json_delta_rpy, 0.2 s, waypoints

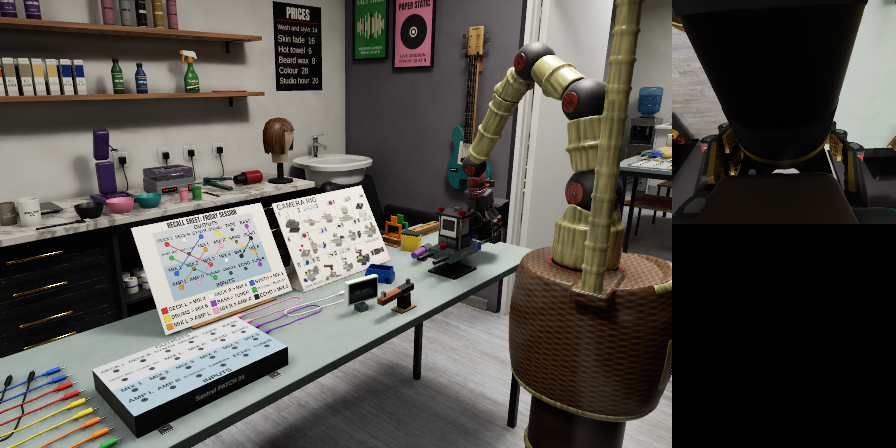R 459 -366 101, -4 -35 -94, 99 -12 0, 93. Base. Camera -240 1340 629, 61 -74 -27, -77 -64 -1

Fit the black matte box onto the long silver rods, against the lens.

{"arm": {"position": {"x": 0.4, "y": 6.3, "z": 0.0}, "rotation": {"roll": 0.4, "pitch": 0.0, "yaw": 0.3}, "grip": 0.62}, "base": {"forward": 0.0, "left": 0.2, "turn_left": 0.0}}
